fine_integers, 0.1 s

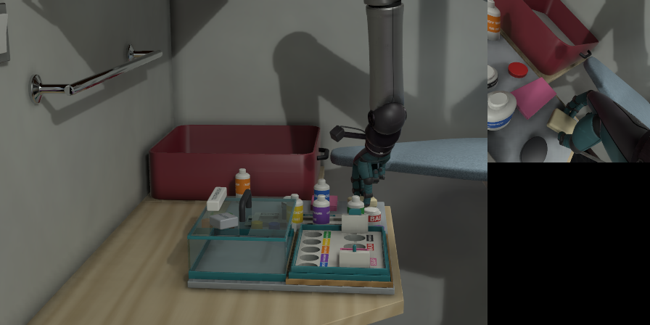R 472 -174 36, 0 0 -100, 56 -83 0, 34, tips 15 22 124, 24 71 125, 7 71 125, -10 40 59, -21 40 54. Base. Camera -86 1557 541, 44 -87 -23, -90 -44 -2
47232,-17419,3620,30045,9116,28,3402,1531,2189,12425,2377,7066,12521,667,7115,12505,-966,4025,5946,-2125,3990,5408,0,0,0

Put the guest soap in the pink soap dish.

47055,-16905,5747,29966,9377,9,1939,1689,3783,12068,2274,6190,12342,638,6336,12243,-970,4080,5769,-2106,4041,5302,1,-3,0
